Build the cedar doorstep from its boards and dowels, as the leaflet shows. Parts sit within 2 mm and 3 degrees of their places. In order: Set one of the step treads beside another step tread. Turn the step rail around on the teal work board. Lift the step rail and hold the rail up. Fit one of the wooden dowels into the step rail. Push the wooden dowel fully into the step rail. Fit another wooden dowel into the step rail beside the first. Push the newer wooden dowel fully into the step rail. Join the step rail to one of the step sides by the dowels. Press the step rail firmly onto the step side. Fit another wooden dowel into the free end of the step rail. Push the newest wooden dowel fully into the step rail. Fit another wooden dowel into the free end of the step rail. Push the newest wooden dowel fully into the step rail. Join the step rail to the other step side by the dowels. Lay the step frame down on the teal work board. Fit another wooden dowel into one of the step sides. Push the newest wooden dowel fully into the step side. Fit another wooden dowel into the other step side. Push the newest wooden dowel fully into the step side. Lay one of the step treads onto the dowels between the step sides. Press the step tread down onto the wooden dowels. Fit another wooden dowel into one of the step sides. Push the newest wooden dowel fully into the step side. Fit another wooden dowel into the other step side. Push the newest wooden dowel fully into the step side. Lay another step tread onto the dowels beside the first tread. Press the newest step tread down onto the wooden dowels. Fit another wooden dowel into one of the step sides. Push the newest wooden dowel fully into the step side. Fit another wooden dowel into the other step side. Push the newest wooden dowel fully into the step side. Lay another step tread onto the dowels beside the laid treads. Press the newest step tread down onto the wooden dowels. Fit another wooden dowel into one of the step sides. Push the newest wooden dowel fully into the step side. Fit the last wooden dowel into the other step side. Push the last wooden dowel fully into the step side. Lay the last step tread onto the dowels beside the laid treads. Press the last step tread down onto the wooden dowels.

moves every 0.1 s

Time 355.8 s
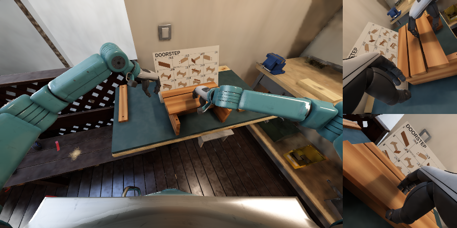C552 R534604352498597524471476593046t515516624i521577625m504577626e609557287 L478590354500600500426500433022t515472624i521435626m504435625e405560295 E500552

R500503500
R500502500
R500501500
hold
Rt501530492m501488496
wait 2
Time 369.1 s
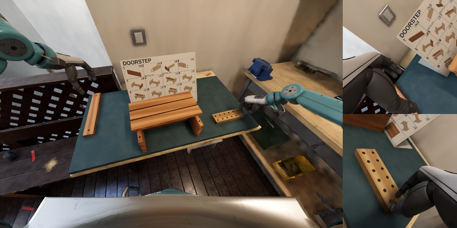C552 R605625354500600500436500577006t515531625i516562625m506544574e623555270 L416570345500600500495500400072t515497624i521410625m504410625e373546265 E500552

R498503503
R496507505499499499500
R496509503
R499509501500500500500
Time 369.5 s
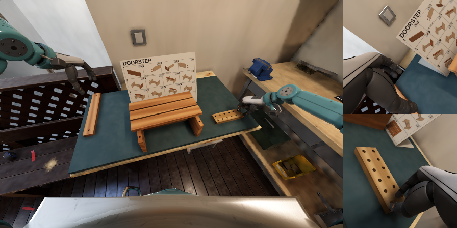C552 R604628355501600499435501576006t515531625i516562625m506544574e622557271 L416570345500600500495500400072t515497624i521410625m504410625e373546265 E500552

R500506500
hold
hold
Rt500505500i500498500
Rt500507500i500495500
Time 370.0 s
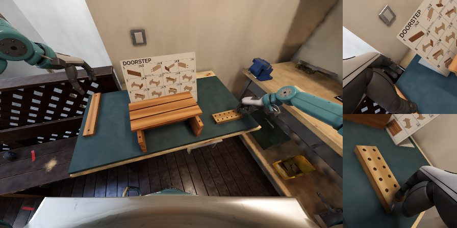C552 R604629355500600500436500576004t515533625i516561625m506544574e621558272 L416570345500600500495500400072t515497624i521410625m504410625e373546265 E500552

hold
Rt500506500i501495500
hold
Rt500504498i501496498m500500499
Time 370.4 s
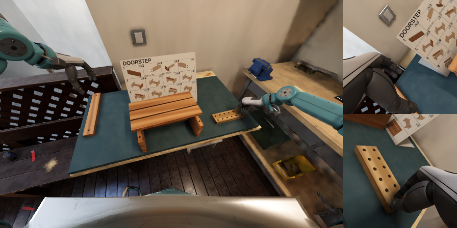C552 R604629355500600500436500576000t515538625i516558626m506544574e621558272 L416570345500600500495500400072t515497624i521410625m504410625e373546265 E500552

Rt501508497i501492497m500500497
Ri501493497
Rt501508497i501492498m500500497
Rm500500497
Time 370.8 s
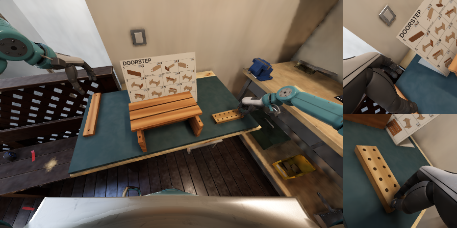C552 R604629355500600500436500576000t515539624i516557625m506544571e621558272 L416570345500600500495500400072t515497624i521410625m504410625e373546265 E500552

Rm500500497
hold
Rm500500497
R500499500
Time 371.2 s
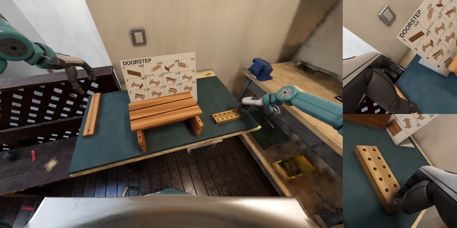C552 R604629355500600500436500576000t515538624i516557626m507544568e621558272 L416570345500600500495500400072t515497624i521410625m504410625e373546265 E500552

R500496500
R500492500t501508498m500500497e503492500
R500490500
R500490500
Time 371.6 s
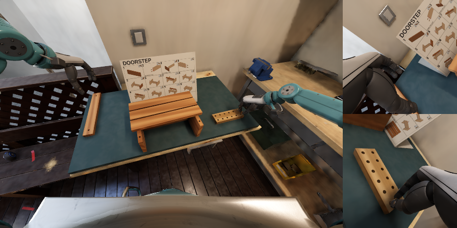C552 R604626355500600500435500576000t515538624i516556626m507544565e622555272 L416570345500600500495500400072t515497624i521410625m504410625e373546265 E500552

R500488500
R499485500
R494479498
R488474496
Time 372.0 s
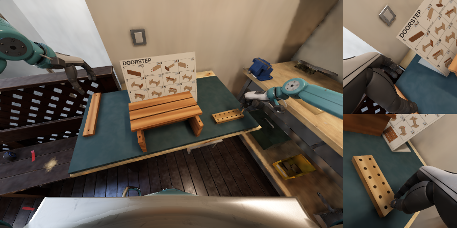C552 R602618355500600500436500577000t515538625i516556626m507544564e624552270 L416570345500600500495500400072t515497624i521410625m504410625e373546265 E500552

R476470491
R464468487
R456465485
R452463484
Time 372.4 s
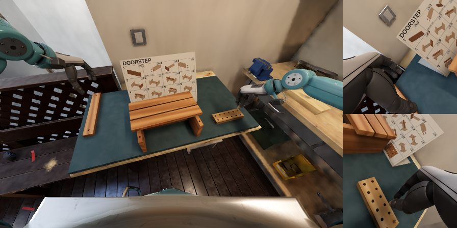C552 R586604349501600500436500576000t515538625i516556626m507544564e627546266 L416570345500600500495500400072t515497624i521410625m504410625e373546265 E500552

R450464483
R448468482e498488506
R444478481e494491512
R440488480e490495518
